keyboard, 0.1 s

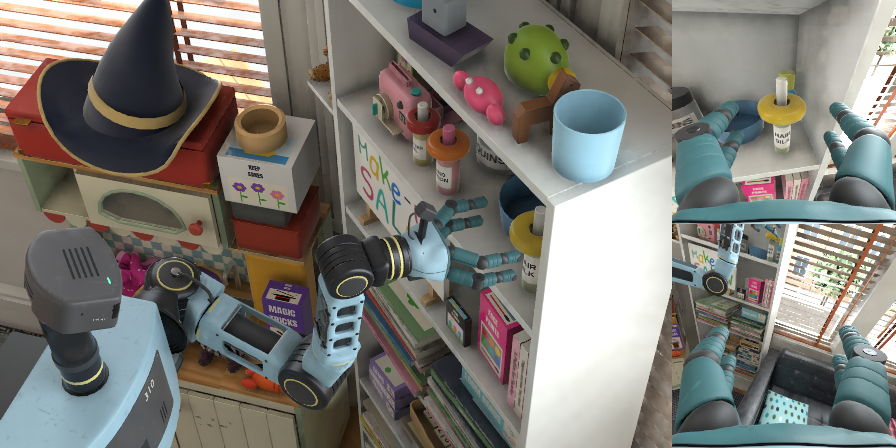R -278 1291 480, 78 11 62, 62 -26 -74, 112, tips 19 -66 131, 19 66 131, -19 66 131, -19 -66 131. L 151 1098 1012, 94 14 31, 31 0 -95, 95, tips 19 55 131, 19 -56 131, -19 -56 131, -19 56 131. Camera 2695, -5 72 69, 100 6 0

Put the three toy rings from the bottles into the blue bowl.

L> d3 r1 w2
